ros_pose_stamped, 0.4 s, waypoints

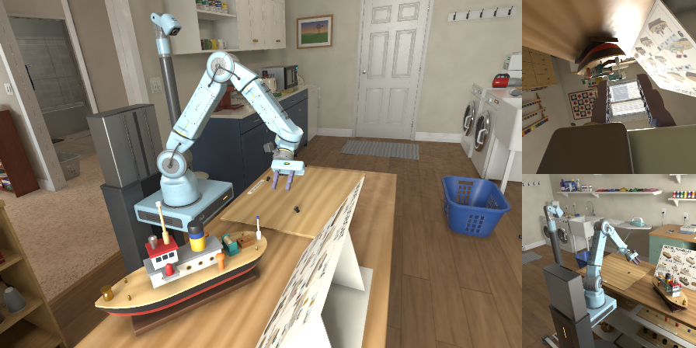R 517 -67 999, 4 -79 -61, 100 3 2, 34. Base. Camera 840 -836 1390, -40 83 -39, 91 41 -6
pose: {position: {x: 0.5169, y: -0.0672, z: 0.9987}, orientation: {x: 0.627, y: 0.642, z: -0.300, w: 0.323}}
gripper: {position: 0.0340}
base: {forward: 0.0000, left: 0.0000, turn_left: 0.000}

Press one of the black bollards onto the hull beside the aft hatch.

pose: {position: {x: 0.5171, y: 0.0233, z: 0.9426}, orientation: {x: 0.464, y: 0.767, z: -0.222, w: 0.385}}
base: {forward: 0.0000, left: -0.0001, turn_left: 0.000}
